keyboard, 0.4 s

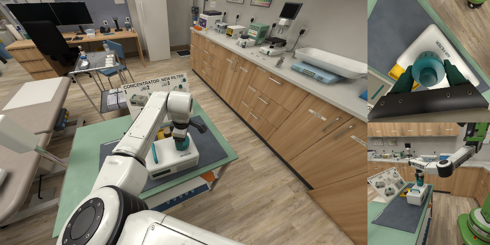R -9 485 320, 0 100 0, -22 0 -97, 72. Camera 655, 0 74 67, 100 0 0

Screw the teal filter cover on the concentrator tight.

> e3 x13
